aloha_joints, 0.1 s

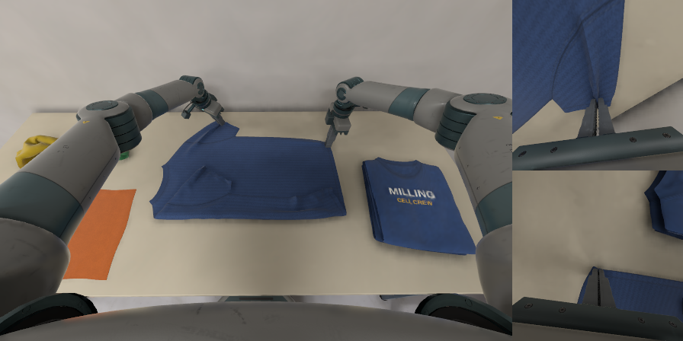R joints 77 31 -101 59 89 -68 -60, 737 -306 815, 1 0 -100, -100 0 -1, 2. L joints 72 15 -91 38 90 -49 -15, 869 163 818, 34 -23 -91, 57 82 0, 6. Torso joints 776. Base. Head 0 55. Camera 128 0 1490, 57 0 -82, 0 -100 0
[1.256, 0.266, -1.591, 0.655, 1.571, -0.853, -0.256, 0.04, 1.343, 0.540, -1.769, 1.036, 1.551, -1.194, -1.054, 0.01, 0.776, 0.000, 0.000, 0.000, 0.001, 0.959]

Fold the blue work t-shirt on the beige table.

[1.257, 0.278, -1.597, 0.682, 1.563, -0.852, -0.235, 0.06, 1.340, 0.542, -1.769, 1.036, 1.553, -1.195, -1.056, 0.04, 0.776, 0.000, 0.000, 0.000, 0.000, 0.959]
